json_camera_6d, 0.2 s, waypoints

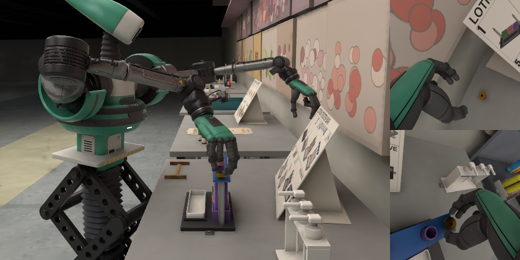R 67 96 1098, 0 98 17, 64 14 -76, 32, tips 15 23 124, 24 70 125, 6 70 125, -10 40 66, -21 39 60. L 412 -57 1640, 1 98 17, -80 -9 59, 52, tips 15 -13 124, 24 -80 125, 7 -81 125, -10 -40 66, -22 -39 60. Base. Camera 1297, -1 -98 -17
{"right": {"position": [0.067, 0.096, 1.098], "rotation": [0.769, -0.109, 0.630, 0.640, 0.136, -0.757], "gripper": 0.032, "thumb": [0.015, 0.023, 0.124], "index": [0.024, 0.070, 0.125], "middle": [0.006, 0.070, 0.125], "ring": [-0.010, 0.040, 0.066], "little": [-0.021, 0.039, 0.060]}, "left": {"position": [0.412, -0.057, 1.640], "rotation": [-0.600, 0.146, -0.787, -0.800, -0.095, 0.592], "gripper": 0.052, "thumb": [0.015, -0.013, 0.124], "index": [0.024, -0.080, 0.125], "middle": [0.007, -0.081, 0.125], "ring": [-0.010, -0.040, 0.066], "little": [-0.022, -0.039, 0.060]}, "base": [0.000, 0.000, 0.000]}

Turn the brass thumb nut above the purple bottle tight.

{"right": {"position": [0.066, 0.097, 1.097], "rotation": [0.362, -0.163, 0.918, 0.932, 0.058, -0.358], "gripper": 0.032, "thumb": [0.015, 0.023, 0.124], "index": [0.024, 0.070, 0.125], "middle": [0.006, 0.069, 0.125], "ring": [-0.010, 0.040, 0.065], "little": [-0.021, 0.039, 0.060]}, "left": {"position": [0.412, -0.057, 1.640], "rotation": [-0.600, 0.147, -0.787, -0.800, -0.095, 0.592], "gripper": 0.053, "thumb": [0.015, -0.013, 0.124], "index": [0.024, -0.080, 0.125], "middle": [0.007, -0.081, 0.125], "ring": [-0.010, -0.040, 0.066], "little": [-0.022, -0.039, 0.060]}, "base": [0.000, 0.000, 0.000]}
